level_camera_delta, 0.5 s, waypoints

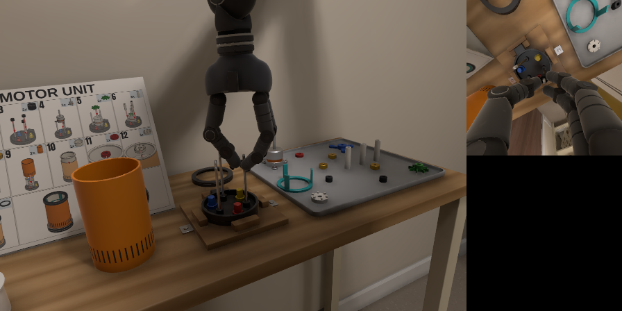R 6 182 517, 1 100 0, 98 -1 -19, 4, tips 0 -17 177, 15 12 178, -15 7 177. Base. Camera 307, -2 32 95, 100 7 0

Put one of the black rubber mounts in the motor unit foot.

R501566500500500500496t500503499i500494498m500500500 B500500500
